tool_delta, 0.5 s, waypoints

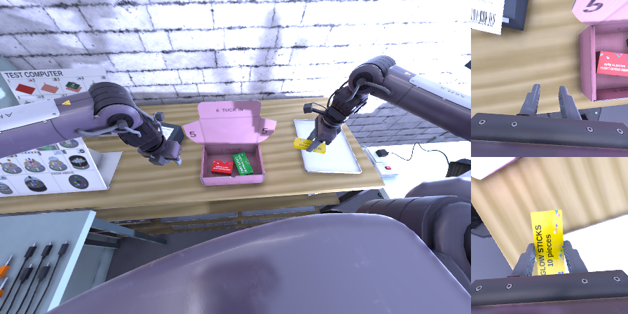R 294 485 387, -13 99 4, 27 0 96, 44. L -224 476 302, 3 98 20, 99 0 -12, 30. Base. Head -18 56. Camera 608, 0 83 56, 100 0 0

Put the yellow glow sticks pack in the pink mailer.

R589423510501501500495 L500500500 B500500500
